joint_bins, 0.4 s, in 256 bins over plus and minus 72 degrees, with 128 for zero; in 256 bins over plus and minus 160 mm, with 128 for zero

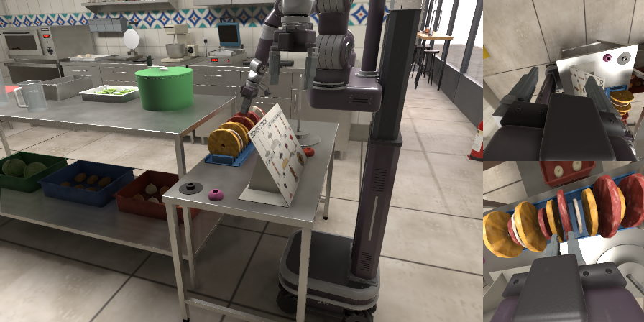R joints -5 27 51 84 -51 0 60, 485 -152 898, 32 3 -95, -6 -100 -5, 19. L joints 77 2 -2 129 0 46 -9, 126 478 1169, 2 10 -99, 93 -37 -1, 94. Torso joints 791. Base. Camera -49 1300 1328, 33 -85 -41, -94 -35 -3

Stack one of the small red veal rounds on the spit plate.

123 148 93 147 130 130 129 51 128 128 128 128 128 128 128 255 128 128 128 128
